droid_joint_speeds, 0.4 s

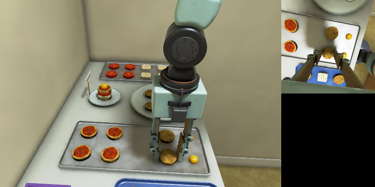R joints 9 34 137 -2 9 81, 541 -86 35, 0 0 -100, -100 -3 0, 54. Torso joints 150. Camera 621 340 521, 2 -83 -55, -100 -4 3

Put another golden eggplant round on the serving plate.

[0.25, -0.13, -0.04, 0.03, 0.17, -0.28, 0.70, 0.000]
